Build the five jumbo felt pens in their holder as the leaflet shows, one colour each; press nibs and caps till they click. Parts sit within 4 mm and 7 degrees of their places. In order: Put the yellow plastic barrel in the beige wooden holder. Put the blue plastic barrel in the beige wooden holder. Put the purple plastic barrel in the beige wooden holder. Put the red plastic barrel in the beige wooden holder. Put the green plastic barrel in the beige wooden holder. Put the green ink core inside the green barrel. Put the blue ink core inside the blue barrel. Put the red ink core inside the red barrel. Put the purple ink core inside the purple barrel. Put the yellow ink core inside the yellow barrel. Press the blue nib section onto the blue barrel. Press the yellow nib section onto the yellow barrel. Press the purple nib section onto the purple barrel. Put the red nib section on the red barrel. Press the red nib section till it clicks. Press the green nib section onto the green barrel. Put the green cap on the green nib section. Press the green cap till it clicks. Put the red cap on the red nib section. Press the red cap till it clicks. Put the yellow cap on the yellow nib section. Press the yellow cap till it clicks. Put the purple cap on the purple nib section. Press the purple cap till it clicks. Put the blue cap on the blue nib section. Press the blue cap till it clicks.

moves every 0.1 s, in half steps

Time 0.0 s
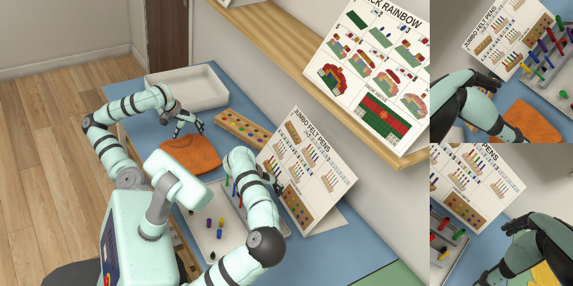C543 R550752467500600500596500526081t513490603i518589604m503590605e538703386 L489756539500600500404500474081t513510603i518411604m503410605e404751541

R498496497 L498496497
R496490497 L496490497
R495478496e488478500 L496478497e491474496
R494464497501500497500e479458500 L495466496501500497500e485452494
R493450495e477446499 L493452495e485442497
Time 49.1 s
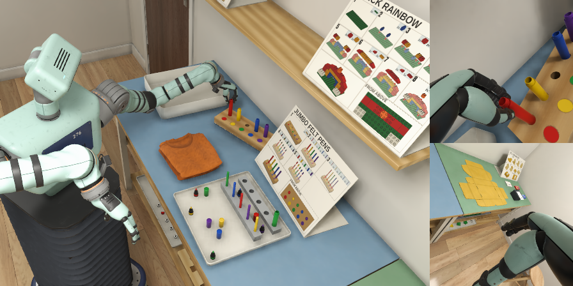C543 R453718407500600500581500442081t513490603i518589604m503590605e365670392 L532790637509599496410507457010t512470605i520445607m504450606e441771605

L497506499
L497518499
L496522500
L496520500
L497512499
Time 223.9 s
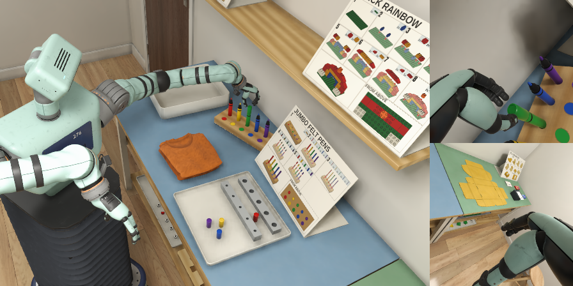C543 R453718407500600500581500442081t513490603i518589604m503590605e365670392 L552779620502600500406502465024t513479604i518442605m503442605e456748611

L497490499500500504500
hold
hold
Lt500499501i500503500m500503500
Lt500493501i500506500m500505500
L497498499t500496500m500505500
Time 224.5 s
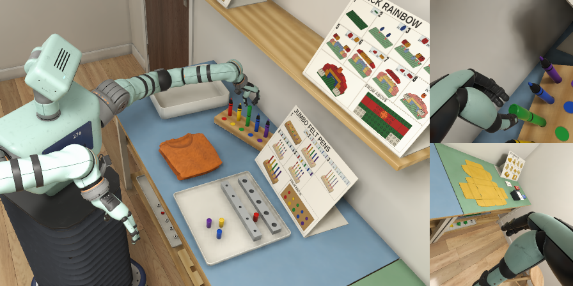C543 R453718407500600500581500442081t513490603i518589604m503590605e365670392 L552778620500600500406500465020t513477605i518445606m503444605e457747611

Lt500494500i500506500m500505500
Lt500495500i500505500m500505500
Lt500491498i500505498m500502499
Lt500498500i500502500m500502500
Lm500502500
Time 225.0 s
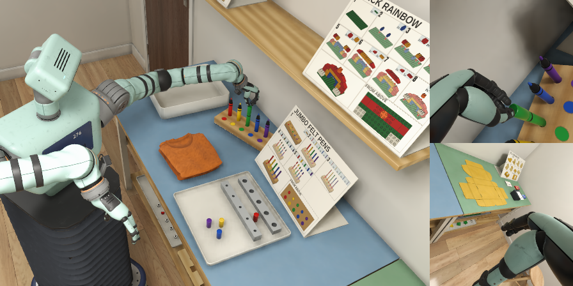C543 R453718407500600500581500442081t513490603i518589604m503590605e365670392 L552779620500600500406500465005t513469604i518452605m504451605e457747611

hold
Lt500501500m500501500
L497498499
L497502499
L497506499
L497508499
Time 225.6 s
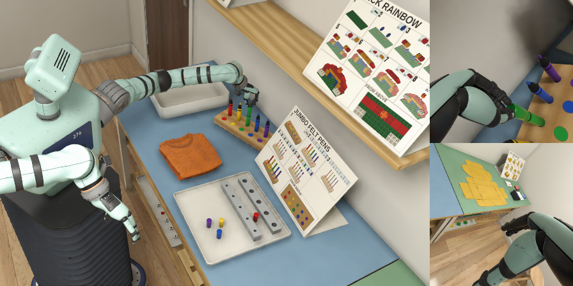C543 R453718407500600500581500442081t513490603i518589604m503590605e365670392 L552780619500600500406500465006t513470604i518452606m504452605e457748611

L497510502
L497514502
L498516501
L499518503i500499500
L497516504t500499500
hold
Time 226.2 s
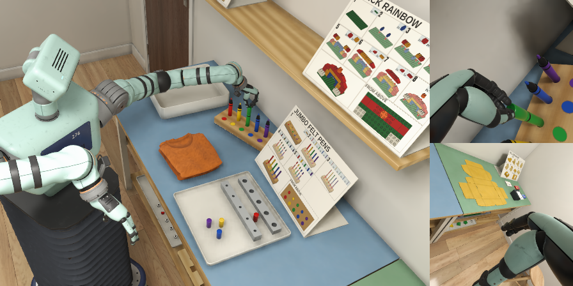C543 R453718407500600500581500442081t513490603i518589604m503590605e365670392 L552780619501600500406501465006t513470604i518452605m504452605e457748611

hold
L497502504t500503500i500496500m500497500
L497492504t500510500i500489500m500491500
L499488503t500513500i499486500m500491500
Lt500511500i500492500m500493500
Lt500504500i500498500
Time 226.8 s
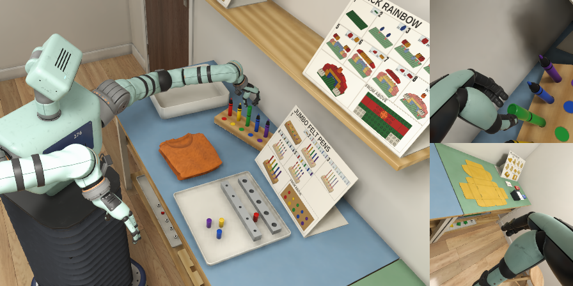C543 R454718408500600500581500442081t513490603i518589604m503590605e365670392 L552780620500600500406500465027t513481604i517440605m503443605e457747611

L495494498t500499500i500502500
L497502499i500502500
L500510500
L498514501
L496512500
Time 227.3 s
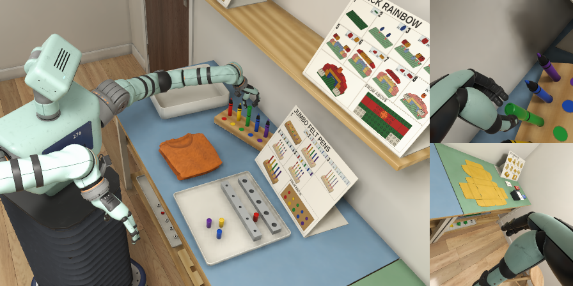C543 R453718407500600500581500442081t513490603i518589604m503590605e365670392 L552782620500600500406500465025t513480604i518442605m503442605e457749611

L497504499
L497498499
hold
hold
Lt500498500i500502500m500503500
Lt500496500i500504500m500505500
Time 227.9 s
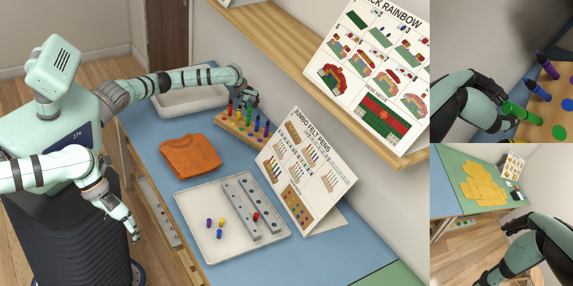C543 R453718407500600500581500442081t513490603i518589604m503590605e365670392 L552783620500600500406500465025t513479604i518442605m503442605e457749611

Lt500496500i500504500m500505500
Lt500496500i500504500m500505500
Lt500496500i500504500m500504500
Lt500496500i500504500
Lt500498499i500501499m500501499
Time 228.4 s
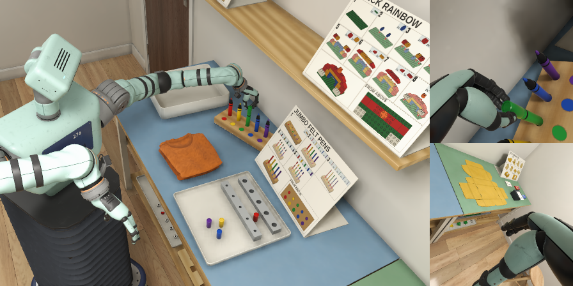C543 R453718407500600500581500442081t513490603i518589604m503590605e365670392 L552783620500600500406500465014t513475605i518447606m503449605e457749611

Lt501494498i500504498m500501499
Lt501489496i500507497m500502498
hold
Lt501490497i499508498m500503499
Li499508498m500502500
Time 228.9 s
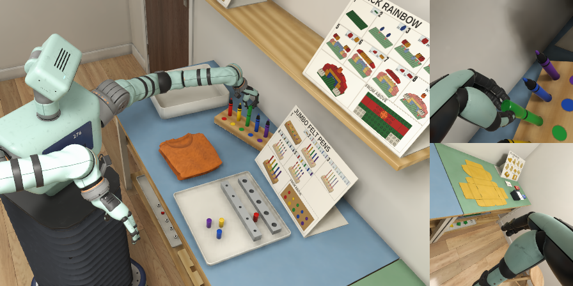C543 R453718407500600500581500442081t513490603i518589604m503590605e365670392 L552783620500600500406500465012t512473604i518447605m503450604e457749611

hold
hold
L497494499
L497490499
L497486499
L497488499
